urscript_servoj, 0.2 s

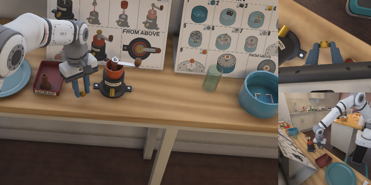R joints 42 48 81 -12 58 131, 487 -432 43, -21 -5 -98, -24 97 0, 25. Torso joints 537. Camera -305 -253 1055, 57 -28 -78, -31 -94 11
servoj([0.7259, 0.8386, 1.4199, -0.2097, 1.0169, 2.2926])
rq_move(197)
set_torso([0.537])

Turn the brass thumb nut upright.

servoj([0.7816, 0.7751, 1.5194, -0.0383, 0.8609, 2.1399])
rq_move(255)
